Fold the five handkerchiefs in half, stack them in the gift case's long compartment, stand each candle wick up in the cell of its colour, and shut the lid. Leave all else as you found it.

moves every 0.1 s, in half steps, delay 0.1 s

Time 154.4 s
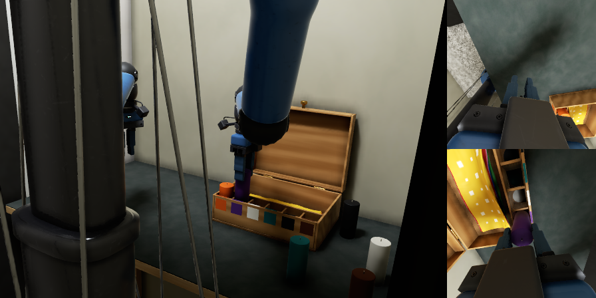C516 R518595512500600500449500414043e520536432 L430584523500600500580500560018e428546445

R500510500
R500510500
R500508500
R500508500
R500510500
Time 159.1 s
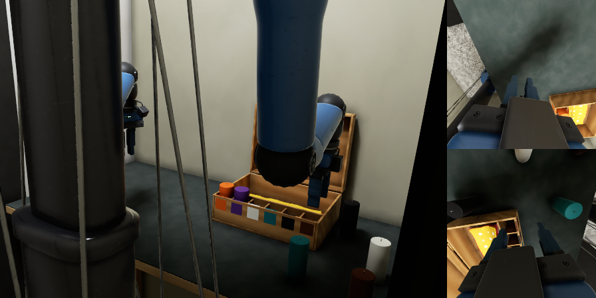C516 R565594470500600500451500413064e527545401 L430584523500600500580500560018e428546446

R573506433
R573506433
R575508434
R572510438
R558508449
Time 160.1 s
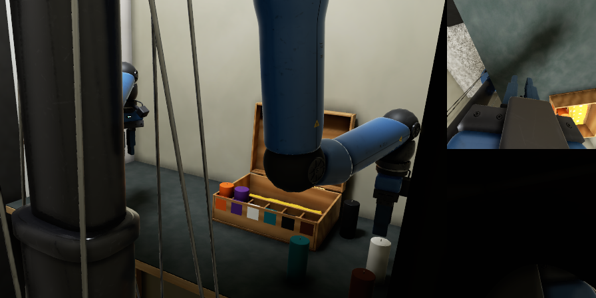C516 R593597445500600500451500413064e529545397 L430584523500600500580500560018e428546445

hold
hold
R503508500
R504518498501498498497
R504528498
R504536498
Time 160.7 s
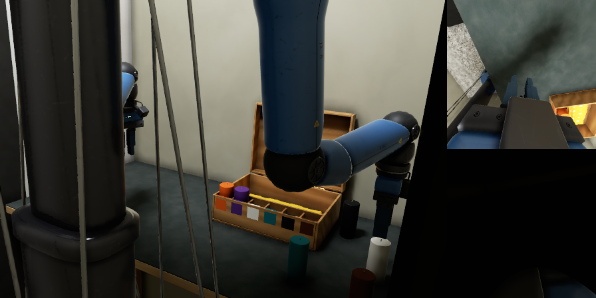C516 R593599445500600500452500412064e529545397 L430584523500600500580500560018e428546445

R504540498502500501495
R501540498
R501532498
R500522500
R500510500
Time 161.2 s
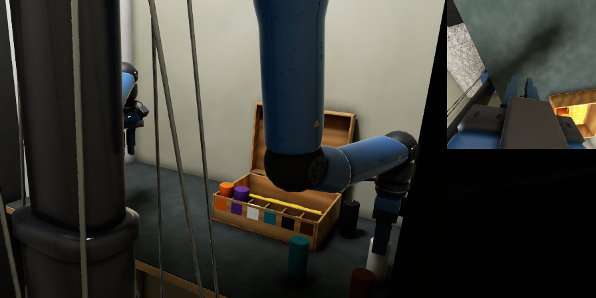C516 R594610444500600501452501412058e530545397 L430584523500600500580500560018e428546445

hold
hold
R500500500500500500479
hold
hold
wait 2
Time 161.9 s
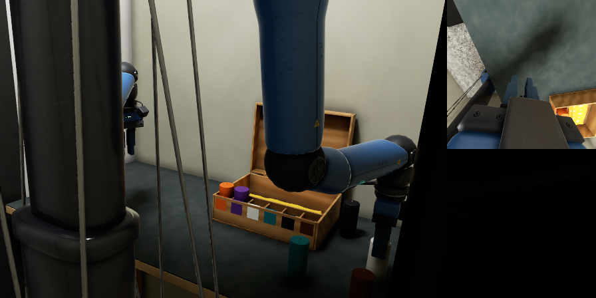C516 R594611444500600501452501412052e530545397 L430584523500600500580500560018e428546445

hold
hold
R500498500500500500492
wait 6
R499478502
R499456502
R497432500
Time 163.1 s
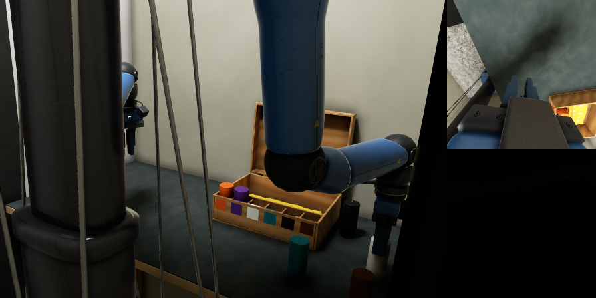C516 R594609445500600501452501412043e530545397 L430584523500600500580500560018e428546446

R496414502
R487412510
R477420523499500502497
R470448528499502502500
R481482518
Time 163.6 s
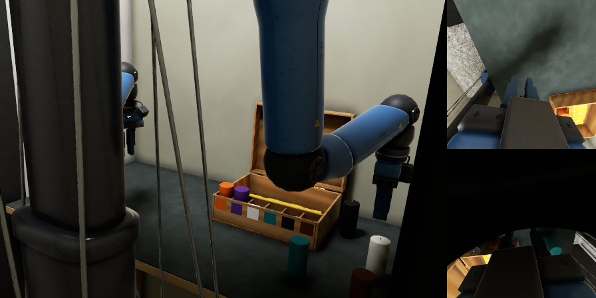C516 R591588447500600501452501412035e530545398 L430584523500600500580500560018e428546445

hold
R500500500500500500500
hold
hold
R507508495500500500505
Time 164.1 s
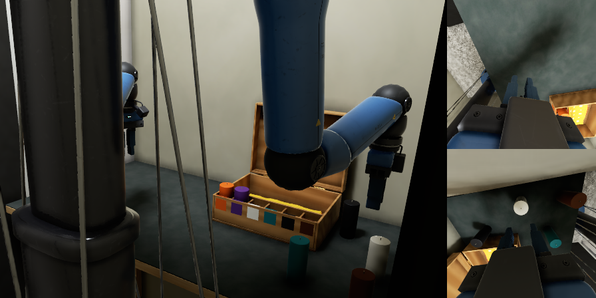C516 R589585450500600500451501413037e530545398 L430584523500600500580500560018e428546446

R512520492500500500517
R517532488
R520540485500500500507
R516544487
R512546492
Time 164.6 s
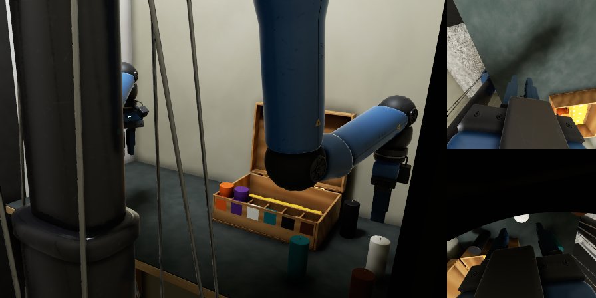C516 R592592447500600500451500413061e530545398 L430584523500600500580500560018e428546445

R507548495
R504550498
R501550498
R501546498500500500497
R500538500
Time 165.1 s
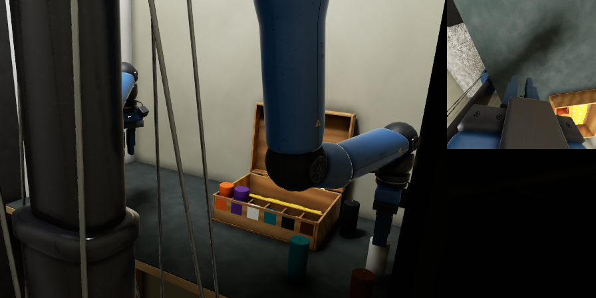C516 R594606446500600500451500413061e530545397 L430584523500600500580500560018e428546445

R500528500
R500514500
hold
hold
hold
hold
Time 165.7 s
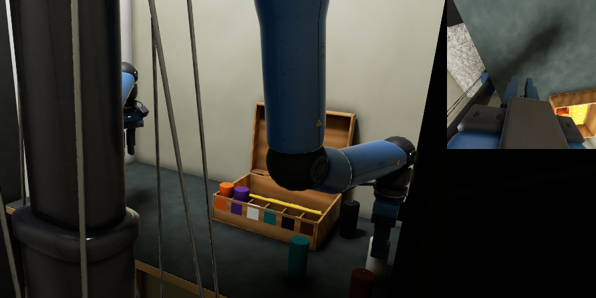C516 R594612446500600500451500413058e531545398 L430584523500600500580500560018e428546445

R500500500500500500476
hold
hold
hold
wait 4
R498490499
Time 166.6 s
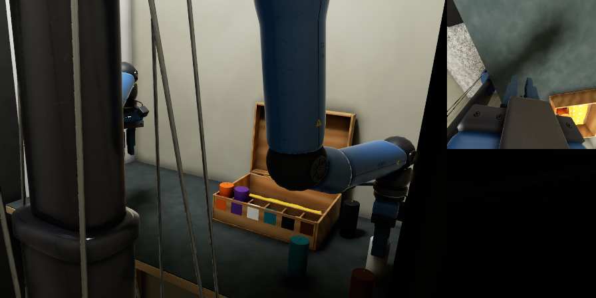C516 R594612446500600500451500413043e531545398 L430584523500600500580500560018e428546445

R498478499
R500456500
R500438500
R499430502
R493428505
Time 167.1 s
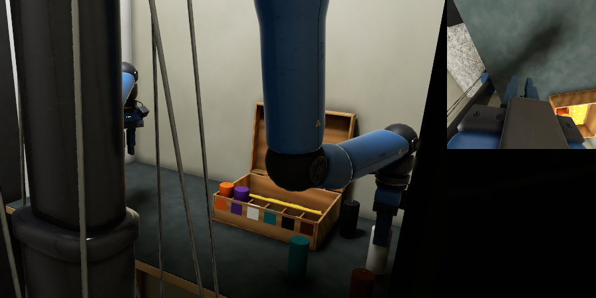C516 R594603446500600500451500413043e530545397 L430584523500600500580500560018e428546446

R487432513
R481440518
R474458523
R469476529
R460484537500502500500
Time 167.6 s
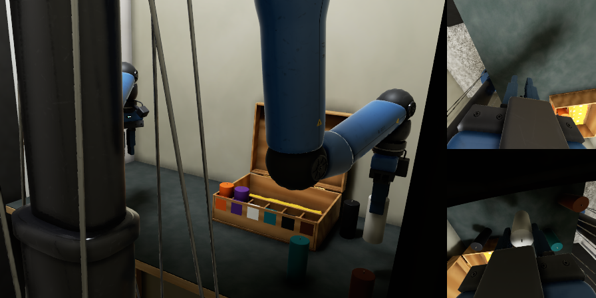C516 R590587449500600500451500413043e530545398 L430584523500600500580500560018e428546446

R454486542
R447488547
R445490551
R445494551499502502500
R445496551
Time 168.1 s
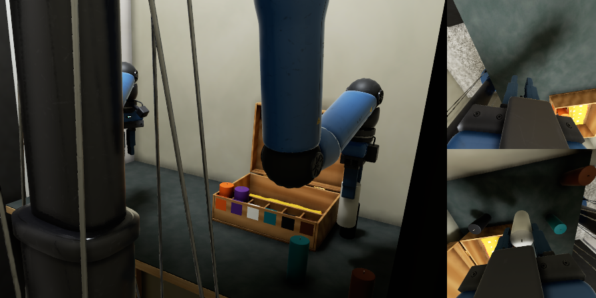C516 R577583462501600500451500413043e529545401 L430584523500600500580500560018e428546445

R446496549
R448498546
R450500544
R451498546
R450498547
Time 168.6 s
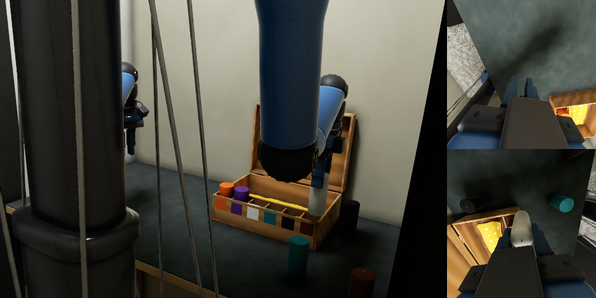C516 R562583475500600499450499414043e528544406 L430584523500600500580500560018e428546445

R448500546
R448498546
R448500546
R450500547
R451500546
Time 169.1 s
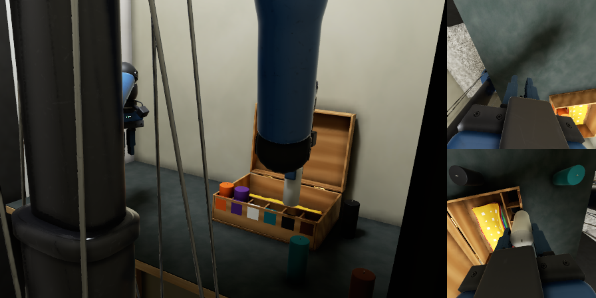C516 R548583488500600499450499414043e527543413 L430584523500600500580500560018e428546445

R452498544
R454500542
R455506541
R457512538
R468518528
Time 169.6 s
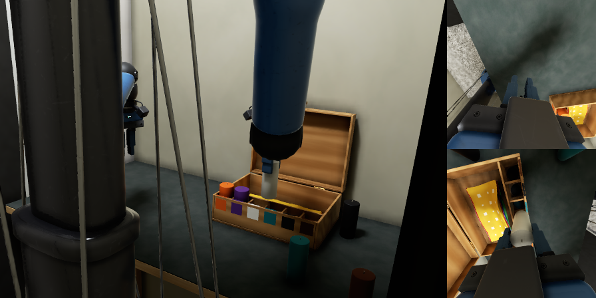C516 R535584500500600499450499414043e525540423 L430584523500600500580500560018e428546445

R479520519
R490512510
R496502502
hold
hold
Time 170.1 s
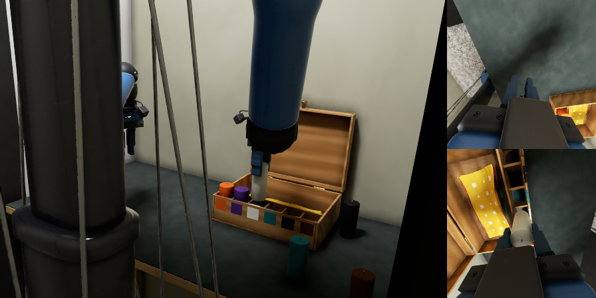C516 R529588505500600499450499414043e524539426 L430584523500600500580500560018e428546445

hold
R502502501
R502506501501500498500
R502508501
R500508500
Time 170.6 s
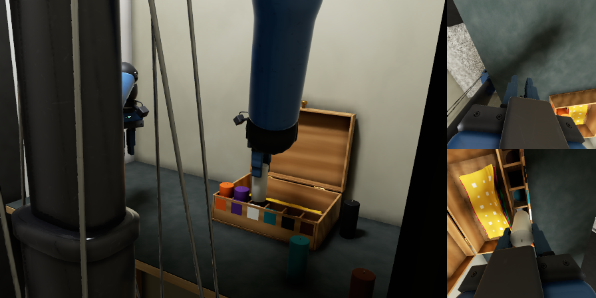C516 R529589505500600500450500414043e524539426 L430584523500600500580500560018e428546445

R500508500
R498508499
R498510499
R500510500
R500510500
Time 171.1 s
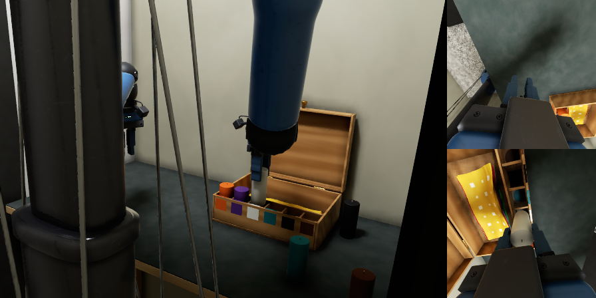C516 R529592505500600500450500414043e523539426 L430584523500600500580500560018e428546446

R500508500
R500510500
R500510500
R501510498
R501508498
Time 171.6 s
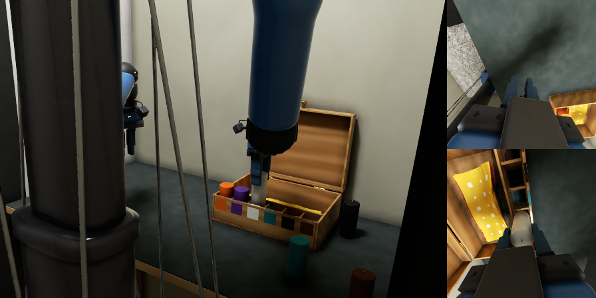C516 R529596505500600500450500414043e523539426 L430584523500600500580500560018e428546445

R498508499
R498510499
R500510500
R500510500
R500510500
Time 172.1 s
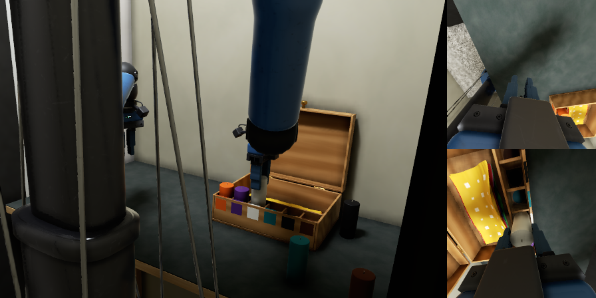C516 R529599505500600500450500414043e523539425 L430584523500600500580500560018e428546445

R500510500
R500508500
R500508500
R500510500
R500510500
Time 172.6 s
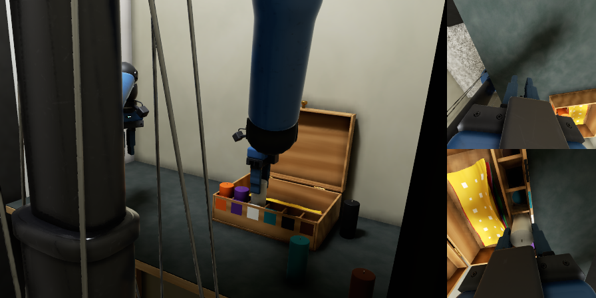C516 R529602505500600500450500414043e523539426 L430584523500600500580500560018e428546445

R500508500
R500508500
R500510500
R500510500
R500510500
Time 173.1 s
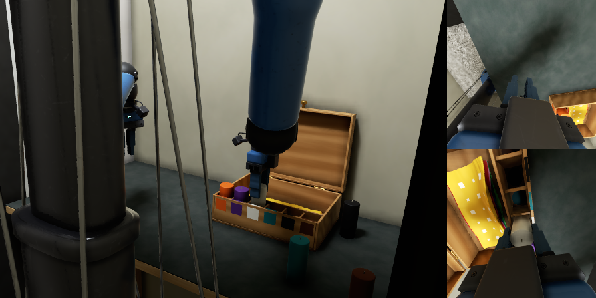C516 R529605505500600500450500414043e523539426 L430584523500600500580500560018e428546445

R500510500
R500510500
R500508500
R500508500
R500510500
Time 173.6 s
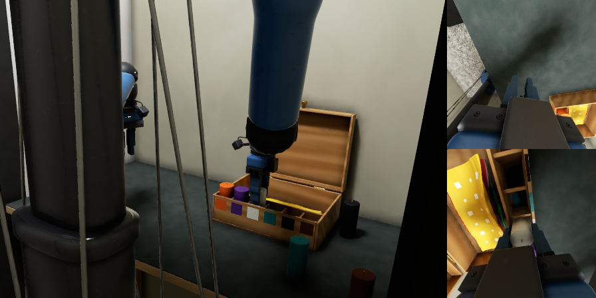C516 R529608505500600500450500414043e523539426 L430584523500600500580500560018e428546445

R500510500
R500510500
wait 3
R500500500500500500517
hold
hold
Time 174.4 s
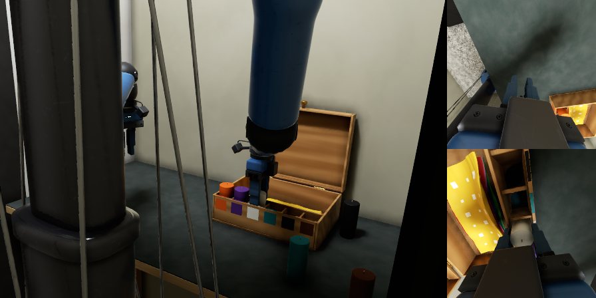C516 R529610505500600500450500414043e524538427 L430584523500600500580500560018e428546445

hold
hold
hold
hold
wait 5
R500478497
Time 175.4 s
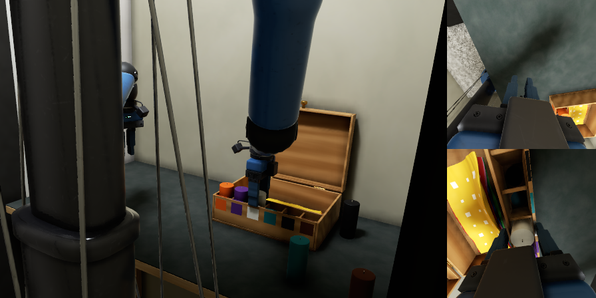C516 R529610505500600500450500414060e524538427 L430584523500600500580500560018e428546446

R501454496500500500503
R505436481
R512430459
R518452435
R522480421
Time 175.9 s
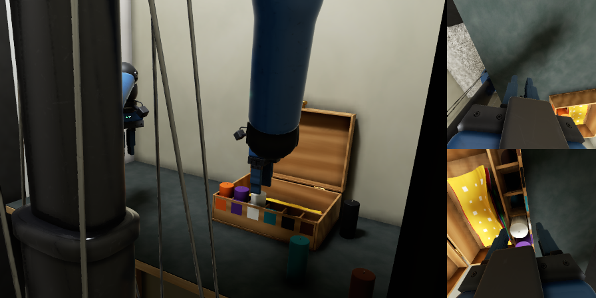C516 R531598501500600500450500414063e524541421 L430584523500600500580500560018e428546446

R525494407499498502500
R527496401
R527498401
R527500401500498500500
R527502401
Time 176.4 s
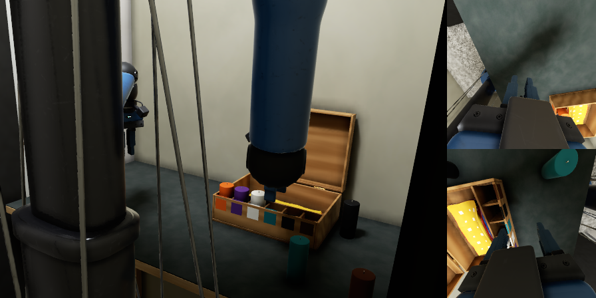C516 R538594476500600500451500413063e522546398 L430584523500600500580500560018e428546446

R527506404
R526510406
R525512410
R520512427
R514508450
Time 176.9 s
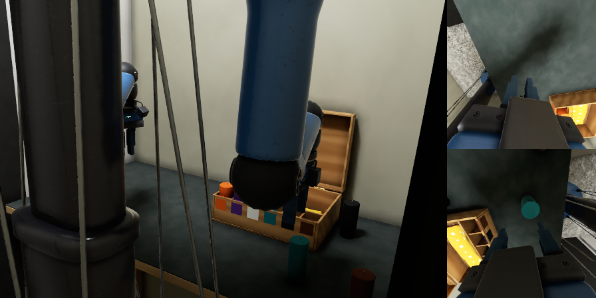C516 R545596449499600501451500413063e515544375 L430584523500600500580500560018e428546446

R507504475
hold
hold
R500500500
R501502498
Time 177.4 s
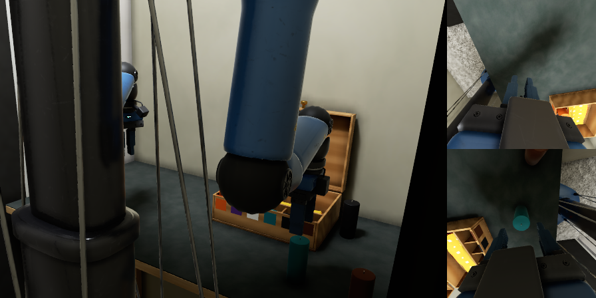C516 R547597443500600500451500413063e511543371 L430584523500600500580500560018e428546445

R501510498
R500520500498500499497
R502530501
R502540501
R502544501
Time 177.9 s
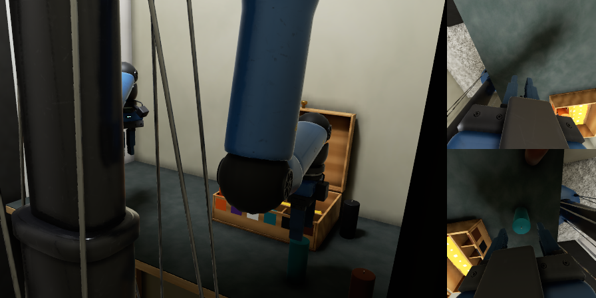C516 R547602442500600499451499413063e511543371 L430584523500600500580500560018e428546445

R500542500
R500532500
R500522500
R500512500
R500504500500500500497
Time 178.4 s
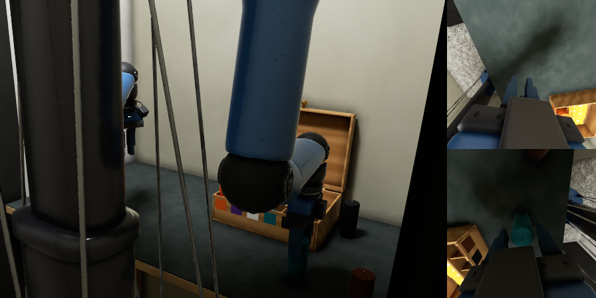C516 R547612443500600499451500413060e512544372 L430584523500600500580500560018e428546445

hold
hold
hold
hold
hold
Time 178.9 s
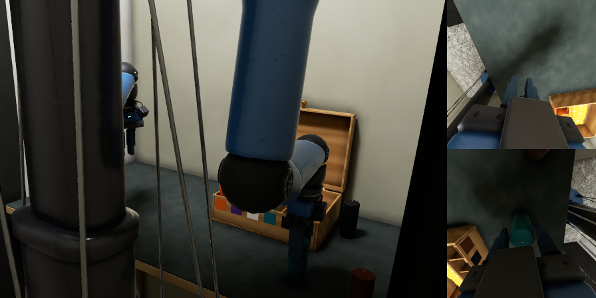C516 R547612443500600499451500413057e512544372 L430584523500600500580500560018e428546445

hold
R500500500500500500477
hold
hold
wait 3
R500490500
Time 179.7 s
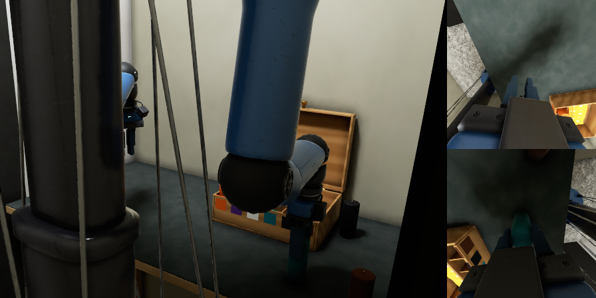C516 R547612443500600499451500413043e512544372 L430584523500600500580500560018e428546445

R500478500
R500458500
R500440500
R499432502
R498430506
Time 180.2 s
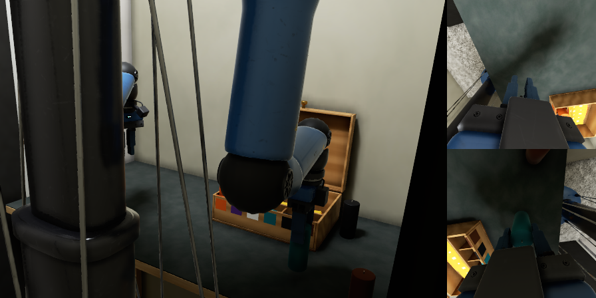C516 R547602443500600500451500413043e511543371 L430584523500600500580500560018e428546446

R498434516
R497440526
R497454536
R497468546500502500500
R494478556
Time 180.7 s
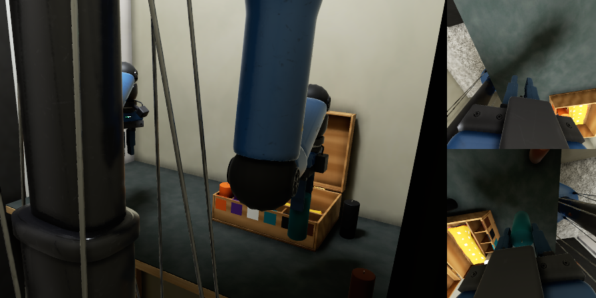C516 R546586449500600499451500413043e515545377 L430584523500600500580500560018e428546445

R491484567
R493488571503502500500
R493492571
R492496568
R492498568
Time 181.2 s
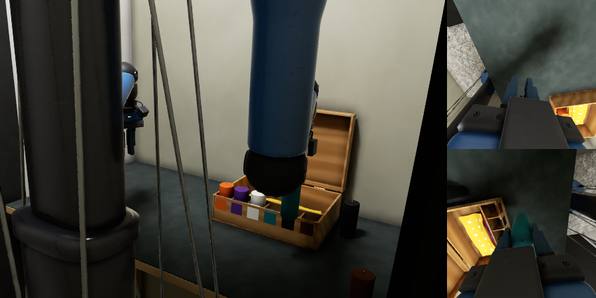C516 R544583468500600500450500414043e522546392 L430584523500600500580500560018e428546445

R492500568
R492500568
R492500565
R492502562
R493508561
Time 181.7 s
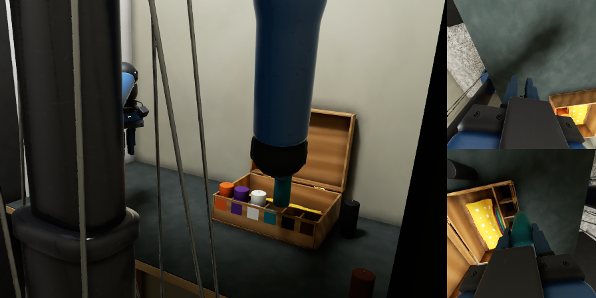C516 R542584486500600500450500414043e525544409 L430584523500600500580500560018e428546445

R494512556500500500500
R495518542
R496520528
R497512513
hold
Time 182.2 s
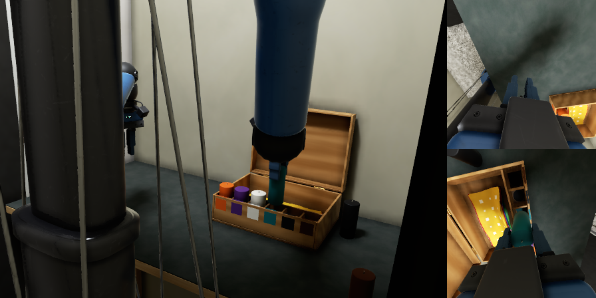C516 R541588498500600500450500414043e526541420 L430584523500600500580500560018e428546445

R501498498
hold
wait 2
R500500500
R498504499
R498506499
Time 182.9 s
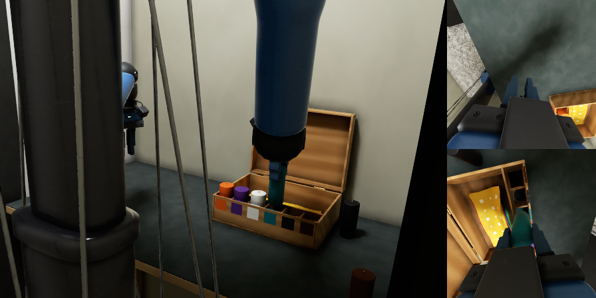C516 R541589499500600500450500414043e526541420 L430584523500600500580500560018e428546445

R498508499
R500508500
R500508500
R500510500
R498510499
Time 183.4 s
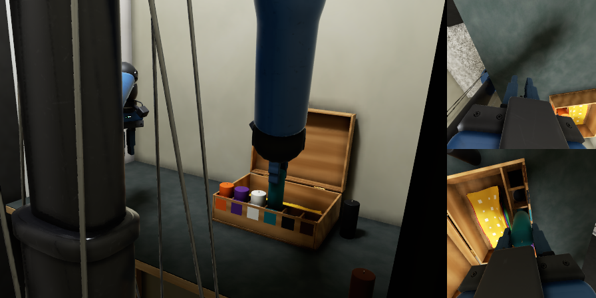C516 R541591498500600500450500414043e526541420 L430584523500600500580500560018e428546445

R498510499
R500508500
R500508500
R500510500
R500510500
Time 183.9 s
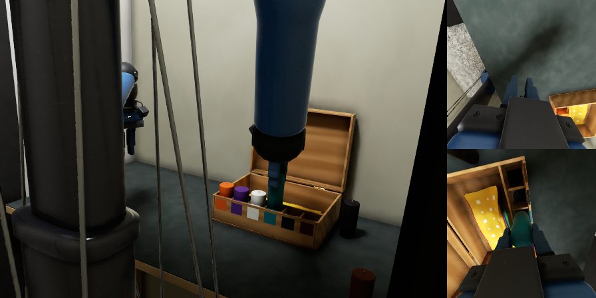C516 R540594498500600500450500414043e526541420 L430584523500600500580500560018e428546445

R500510500
R500510500
R501510498
R501510498
R498508499
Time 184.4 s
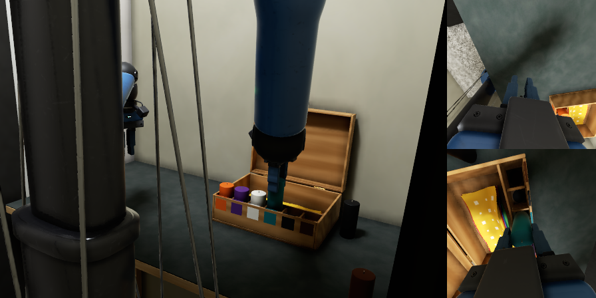C516 R541597498500600500450500414043e526541420 L430584523500600500580500560018e428546445

R498508499
R500510500
R500510500
R500508500
R500510500
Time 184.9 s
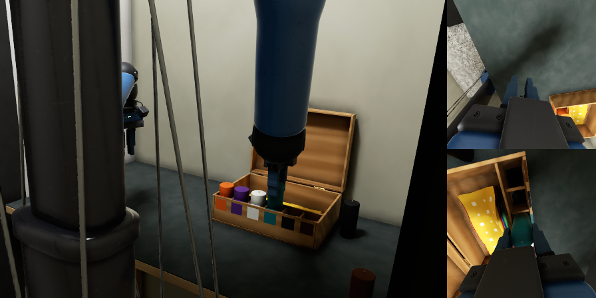C516 R541601498500600500450500414043e526541420 L430584523500600500580500560018e428546445

R500510500
R500510500
R500508500
R500508500
R500510500
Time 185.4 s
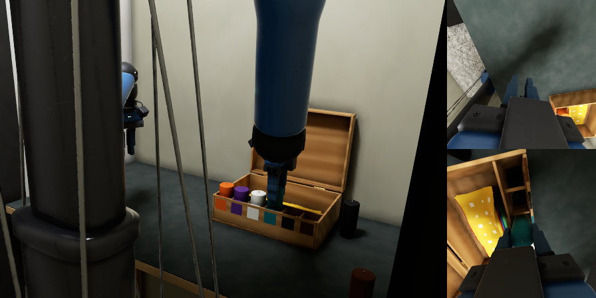C516 R541604498500600500450500414043e526541420 L430584523500600500580500560018e428546445

R498510499
R498510499
R500510500
R500510500
R500508500
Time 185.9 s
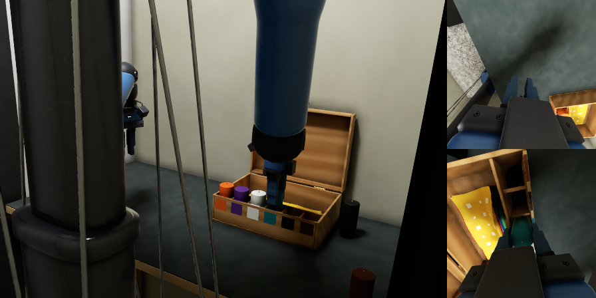C516 R540607498500600500450500414043e526541420 L430584523500600500580500560018e428546445

R500508500
R500510500
R501510498
R501506498
R498502499
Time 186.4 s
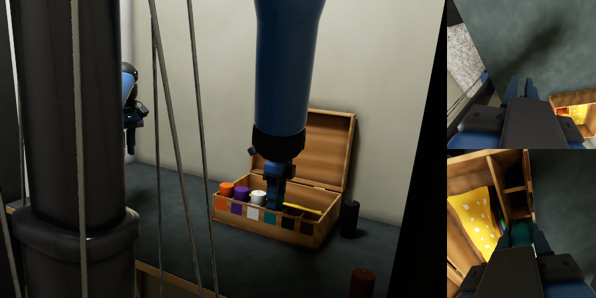C516 R541610498500600500450500414043e526541420 L430584523500600500580500560018e428546445

hold
R500500500499500502500
hold
hold
R498500499500500500517
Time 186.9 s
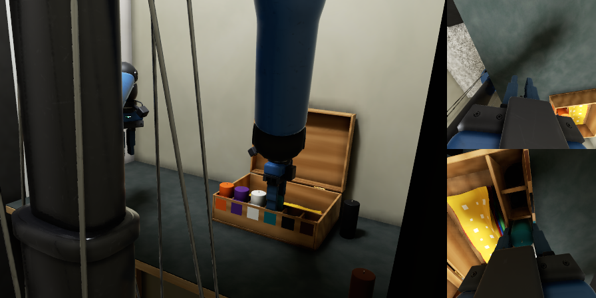C516 R541610498500600500450499414043e527540421 L430584523500600500580500560018e428546445

hold
hold
hold
hold
hold
R502500501
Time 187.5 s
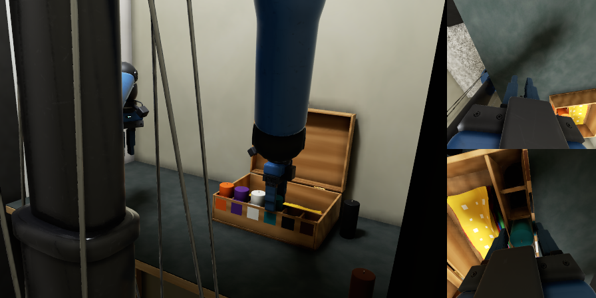C516 R540610498500600500450500414060e526541421 L430584523500600500580500560018e428546445

hold
hold
hold
R498476499
R503452500500500500503
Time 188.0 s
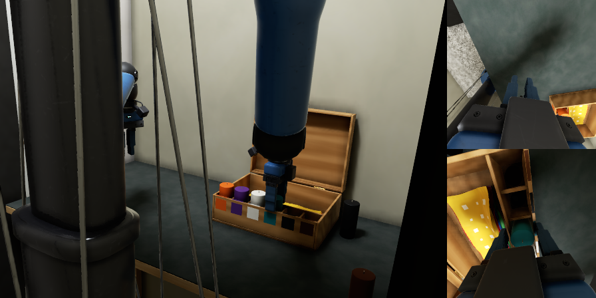C516 R541610498500600499450499414060e527540421 L430584523500600500580500560018e428546445

R520434501
R543430501
R566450501
R584480500500500500500
R596494502500498500500
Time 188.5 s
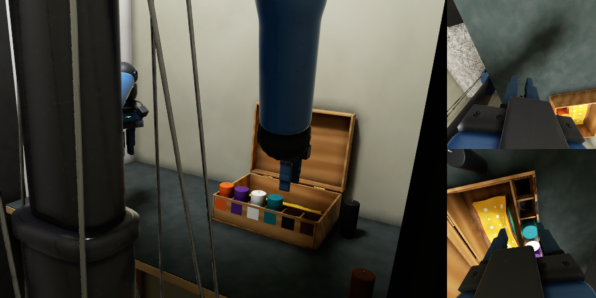C516 R552595499500600500450500414063e529540422 L430584523501600500580500560018e428546445

R603496502501498498500
R603498502501498498500
R600502500
R598506501
R594512500
